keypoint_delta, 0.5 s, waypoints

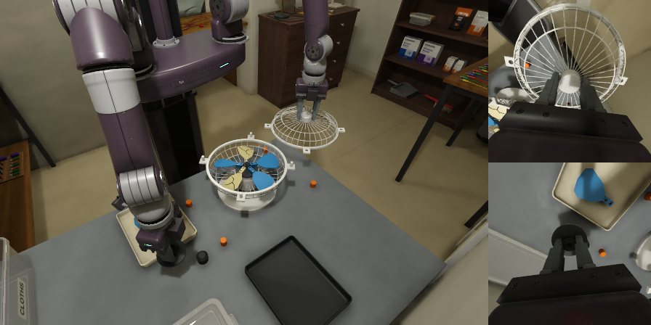R -176 538 298, 0 100 2, 20 -2 98, 25. L 207 485 769, -1 100 0, 99 1 -11, 41. Base. Camera 632, -1 68 74, 100 2 0

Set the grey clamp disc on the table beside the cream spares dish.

R482574475503499522498501472 L500500500490499500509499498 B500500500
